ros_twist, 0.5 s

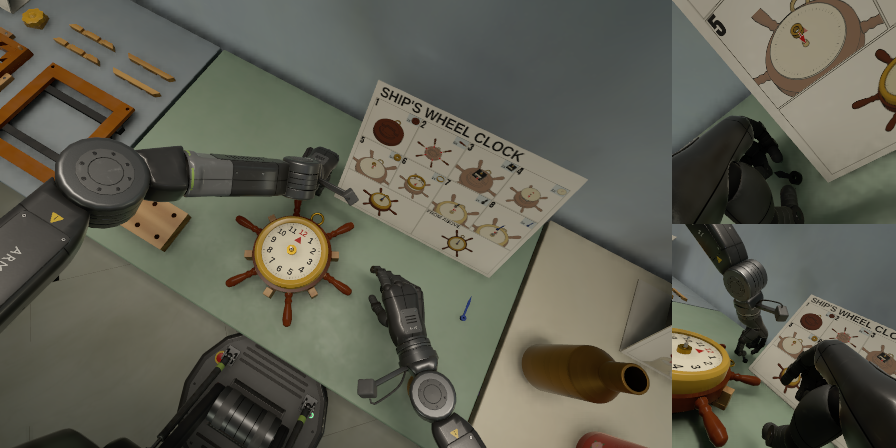R 447 -120 112, 32 50 -81, 72 42 55, 30, tips 14 16 125, 15 77 125, 6 43 74, -10 40 66, -22 39 59. L 634 102 20, 0 2 -100, -99 -10 0, 16, tips 17 -26 106, 17 -69 108, 6 -44 74, -10 -40 66, -21 -39 60. Base. Camera 302 -70 788, 30 11 -95, 50 -87 6

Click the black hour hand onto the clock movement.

right_twist: {linear: {x: 0.000, y: 0.000, z: 0.000}, angular: {x: 0.00, y: 0.00, z: 0.00}}
right_gripper: {position: 0.029}
right_thumb: {thumb_x: 0.000, thumb_y: 0.000, thumb_z: 0.000}
right_index: {index_x: 0.000, index_y: 0.000, index_z: 0.000}
right_middle: {middle_x: 0.000, middle_y: 0.000, middle_z: 0.000}
right_ring: {ring_x: 0.000, ring_y: 0.000, ring_z: 0.000}
right_little: {little_x: 0.000, little_y: 0.000, little_z: 0.000}
left_twist: {linear: {x: 0.000, y: -0.001, z: -0.045}, angular: {x: 0.02, y: 0.00, z: 0.05}}
left_gripper: {position: 0.016}
left_thumb: {thumb_x: 0.000, thumb_y: 0.000, thumb_z: 0.000}
left_index: {index_x: 0.000, index_y: 0.000, index_z: 0.000}
left_middle: {middle_x: 0.000, middle_y: 0.000, middle_z: 0.000}
left_ring: {ring_x: 0.000, ring_y: 0.000, ring_z: 0.000}
left_little: {little_x: 0.000, little_y: 0.000, little_z: 0.000}
cmd_vel: {linear: {x: 0.000, y: 0.000}, angular: {z: 0.000}}
